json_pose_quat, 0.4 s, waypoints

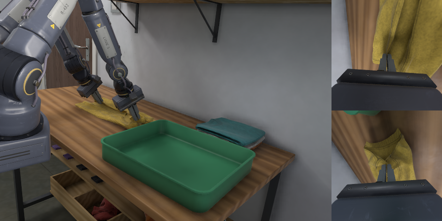R 516 -97 37, 46 4 -89, -88 14 -45, 4. L 518 209 25, 57 5 -82, -80 -18 -57, 2. Base. Camera -84 -913 392, 65 70 -30, 75 -66 8
{"right": {"position": [0.516, -0.097, 0.037], "rotation": [0.192, -0.641, 0.729, -0.141], "gripper": 0.004}, "left": {"position": [0.518, 0.209, 0.025], "rotation": [0.211, -0.737, 0.606, -0.215], "gripper": 0.002}, "base": [0.000, 0.000, 0.000]}

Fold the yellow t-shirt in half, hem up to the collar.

{"right": {"position": [0.516, -0.098, 0.035], "rotation": [0.195, -0.645, 0.725, -0.143], "gripper": 0.003}, "left": {"position": [0.517, 0.209, 0.024], "gripper": 0.000}}
